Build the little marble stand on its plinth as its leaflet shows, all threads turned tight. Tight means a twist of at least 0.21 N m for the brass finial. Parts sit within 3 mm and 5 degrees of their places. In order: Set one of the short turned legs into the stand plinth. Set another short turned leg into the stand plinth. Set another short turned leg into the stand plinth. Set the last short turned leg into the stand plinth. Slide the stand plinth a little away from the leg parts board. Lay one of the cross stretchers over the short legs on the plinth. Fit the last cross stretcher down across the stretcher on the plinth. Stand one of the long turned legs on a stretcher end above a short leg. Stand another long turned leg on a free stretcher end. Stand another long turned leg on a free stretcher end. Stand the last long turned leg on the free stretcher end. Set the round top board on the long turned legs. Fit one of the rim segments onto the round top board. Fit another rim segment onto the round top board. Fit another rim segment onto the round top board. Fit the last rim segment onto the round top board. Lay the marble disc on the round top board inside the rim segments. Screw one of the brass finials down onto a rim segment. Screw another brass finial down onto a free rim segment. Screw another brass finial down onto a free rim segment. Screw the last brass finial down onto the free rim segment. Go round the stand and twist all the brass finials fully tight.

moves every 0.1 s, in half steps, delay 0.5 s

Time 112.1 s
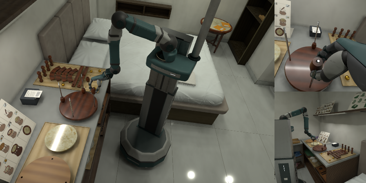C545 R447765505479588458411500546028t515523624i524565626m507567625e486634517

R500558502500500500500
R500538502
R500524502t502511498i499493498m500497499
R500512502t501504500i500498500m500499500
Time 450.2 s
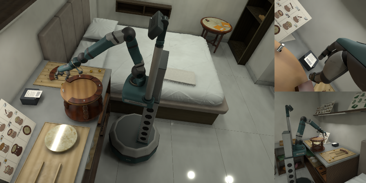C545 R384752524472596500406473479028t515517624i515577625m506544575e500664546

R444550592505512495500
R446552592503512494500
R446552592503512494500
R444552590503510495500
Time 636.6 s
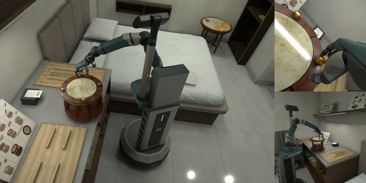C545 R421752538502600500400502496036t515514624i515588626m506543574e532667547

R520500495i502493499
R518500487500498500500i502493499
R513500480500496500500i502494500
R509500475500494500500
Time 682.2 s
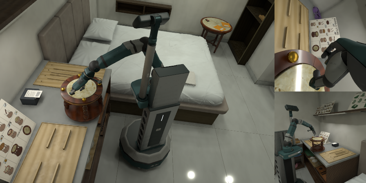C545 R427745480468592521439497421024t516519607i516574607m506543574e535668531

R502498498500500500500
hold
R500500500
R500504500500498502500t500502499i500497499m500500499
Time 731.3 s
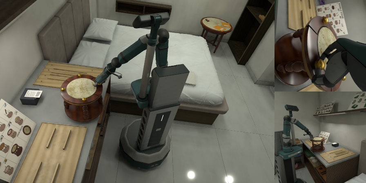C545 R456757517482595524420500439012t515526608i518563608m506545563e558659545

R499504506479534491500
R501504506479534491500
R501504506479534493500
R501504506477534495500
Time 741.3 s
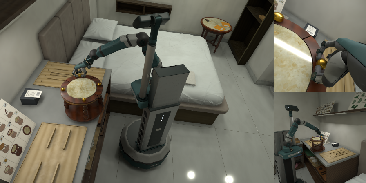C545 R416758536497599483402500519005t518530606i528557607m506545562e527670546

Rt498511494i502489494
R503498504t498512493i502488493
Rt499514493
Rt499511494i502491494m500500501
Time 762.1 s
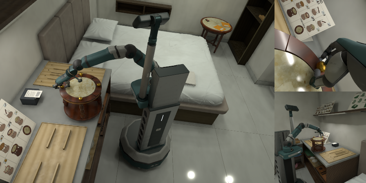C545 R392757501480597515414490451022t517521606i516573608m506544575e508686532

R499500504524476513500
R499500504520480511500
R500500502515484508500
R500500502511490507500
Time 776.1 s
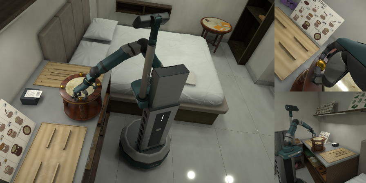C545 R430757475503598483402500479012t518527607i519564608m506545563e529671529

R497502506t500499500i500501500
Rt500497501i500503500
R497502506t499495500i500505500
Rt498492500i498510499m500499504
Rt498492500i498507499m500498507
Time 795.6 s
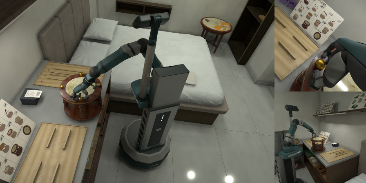C545 R429757476504599484402500479023t516520606i517573607m506544573e528671529

R502500498526456517500
R502500498525458519500
R502500498523458521500
R502500500523462523500
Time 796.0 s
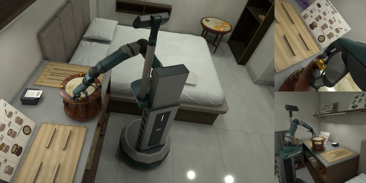C545 R429757477498600503412500453023t517520606i517573607m506544574e528672528

R502498498522464525500
R502498498518466526500
R504500499518470528500
R502500500516472528500
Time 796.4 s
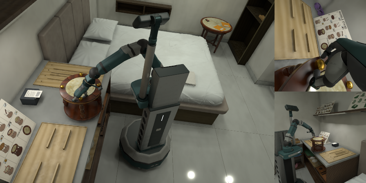C545 R429757477481597518430500428023t517520606i517573607m506544574e529671528

R502500500514476526500t500503500i500495500
R502500500508486517500
hold
R500500500t501504500i501495500
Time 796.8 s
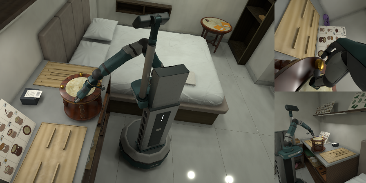C545 R428757477458588524450500413023t517520606i517573607m506544574e532670528

hold
Rt501500500i500496500
Rt499497500i500496501
Ri500496501
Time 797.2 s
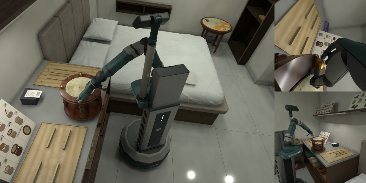C545 R428756477445580524461500408018t516523606i517569607m506544574e533669529

Ri501495500
Rt500503499i500498498
Rt501509498i501493496m500500498
Rt501514496i502489494m500500497
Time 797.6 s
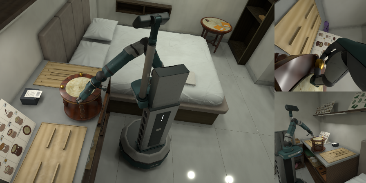C545 R428756477445580524461500408016t517523607i518564608m506544574e533669529

Rt501514495i502487493m500500497
Rt502514494i503485492m500500497
Rt502514494m500500497
Rm500500497
Rm500500497
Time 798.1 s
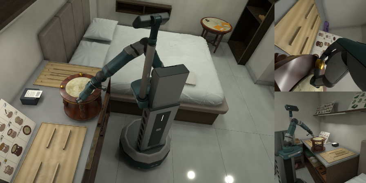C545 R428756477445580524461500408013t517525606i518562607m506544573e533669529

hold
R498502500497506494500m500500497
R498502500494510487500
R498502500492514485500
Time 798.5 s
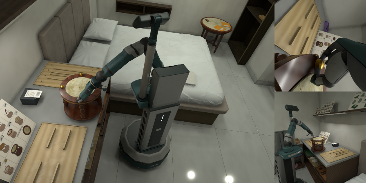C545 R428756477445580524461500408012t517526607i518563608m506544568e533669529

R498502500492516483500m500501497
R498502500492516483500
R498502502492516485500
R498502502490518485500
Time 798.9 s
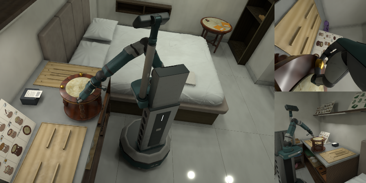C545 R428756477449583524457500409012t516526608i518563608m507544566e533669528

R498502502490518485500
R498502502494512489500
hold
hold
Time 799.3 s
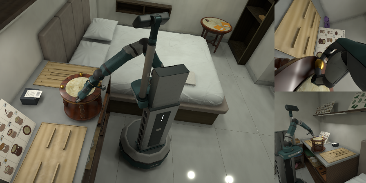C545 R428756477461589523448500415013t515526608i518563608m507545563e531670528

R502500498500500500500
hold
hold
hold
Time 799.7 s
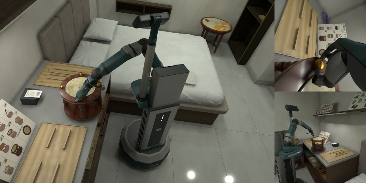C545 R429757477470593522441500419013t514526608i518563608m507545563e530671528

R500500502t505513494i503487494
R498502502t502506498i501494498
R498502502t500499500i500501500
Rt499497500i499503500
Rt500495499i499505499
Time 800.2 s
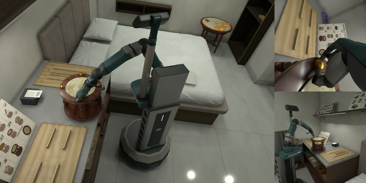C545 R429757477470593521441499419013t514526608i518563608m507545563e531671528

Rt501493499i498511499m500499504
R497500505t503493499i499508499m500499506
Rt503498498
R501500504500500500500t503502499i500501500m500500506
Rt502504499m500500506
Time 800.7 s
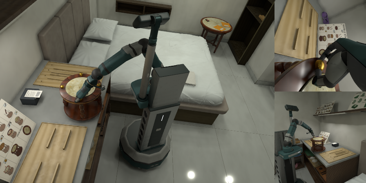C545 R429757476470593522441500419016t512523609i518564608m507545563e530671528

hold
R500498500
hold
hold
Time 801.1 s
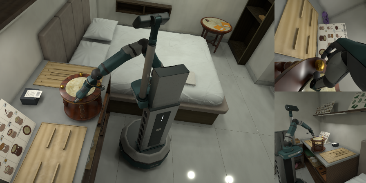C545 R428757477470593522441500419026t515517607i517573607m507544568e530671528

R502500498m500500501
hold
hold
hold
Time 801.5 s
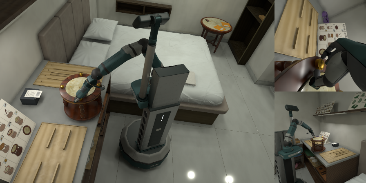C545 R428757477470593522441500419023t517520607i517573608m507544574e530671528

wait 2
R500500500505490507500
R502500500510480517500
R502500500513478520500
R502500500513478520500
R502498498511480521500
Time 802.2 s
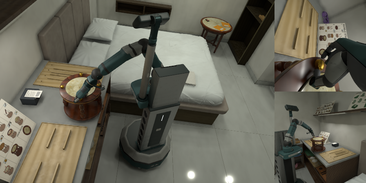C545 R429757477470593522441500419023t517521607i517573608m507544574e530671528

R502498498509482521500t500505500i500495500
R502500500506490513500
hold
Rt500498500i501495500
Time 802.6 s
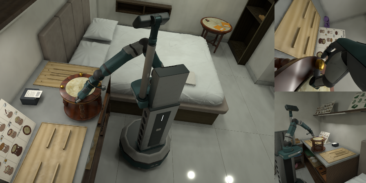C545 R428757477455586524453500412023t517521607i517573608m507544574e532670528

R500500500500500500500i501495500
Ri501495500
Ri500495500
Ri500495500
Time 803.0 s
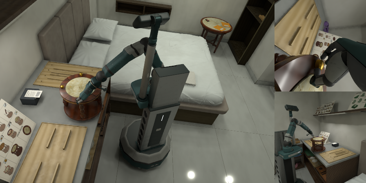C545 R428756476445580523461500408017t517524607i517569608m507544574e533669529

Rt500501500i500499500
Rt500505499i501497498m500500499
Rt501511497i502492495m500500497
Rt501516494i502487492
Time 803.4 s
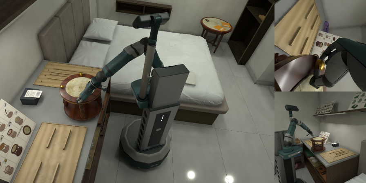C545 R428756476445580523461500408017t517521607i518563608m507544574e533669529

Ri502485492m500500497
Rt502516493i504483491m500500497
Rm500500497
Ri504482490m500500497
Rm500500497
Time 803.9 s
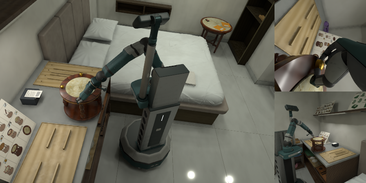C545 R428756477445580523461500408013t517525607i518563608m507544573e533669529

hold
R498500498497506492500m500500497
R496500499492514483500
R496500501489520479500m500500497
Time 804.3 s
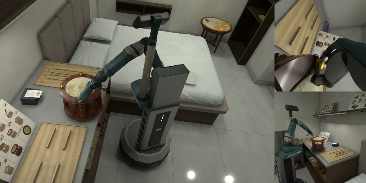C545 R428756477445580523461500408012t517526607i518563608m507544568e533669529

R496502501489522479500
R496502503487522480500
R496502503487524480500m500501499
R496502503485526480500
R497502505485528480500
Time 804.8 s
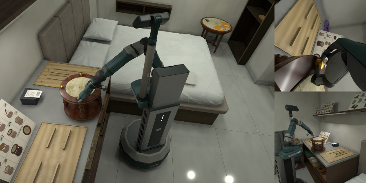C545 R428756477452585524455500411012t516526608i518563608m507544565e532670528

R497502505485530480500
R497502505483530480500
R497502505481532482500
R497502505482534484500i503483491
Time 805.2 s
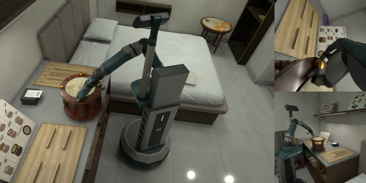C545 R429757476469592522442500419013t515526608i518563608m507545563e530671528

R499500506480534485500
R499502506480534487500
R499498504480534489500
R497498505480532489500
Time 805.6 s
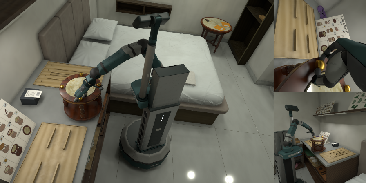C545 R429757476487598514424500435013t515526608i518562608m507545563e528672527

R496496503485522494500t505514493
hold
Rt507512493i492486491
R492498501
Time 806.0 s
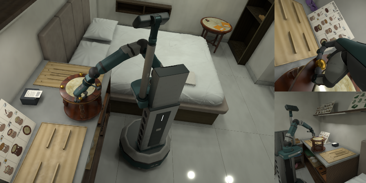C545 R430758476498600503412500452008t515528606i528558607m507545563e528672528

R498500502
Rt498510494i497487491
hold
hold
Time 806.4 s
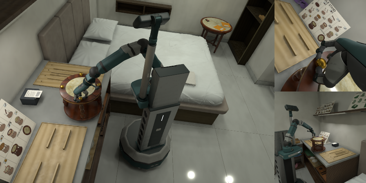C545 R430757476502600495407500463006t517531607i529558608m507545563e528672528

hold
hold
R497498508t498504499i499493496
R495498509t500499500i500499500
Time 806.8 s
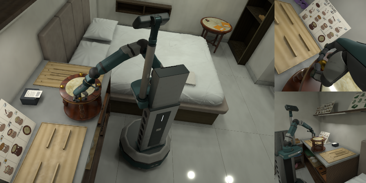C545 R430758475501600495407500463003t522534605i522558607m507545563e528672528

Rt500497500i500501500
R499500508498502498500t499496500i500502500
Rt497491500i499508499m500499503
Rt495489500i497511498m500499507
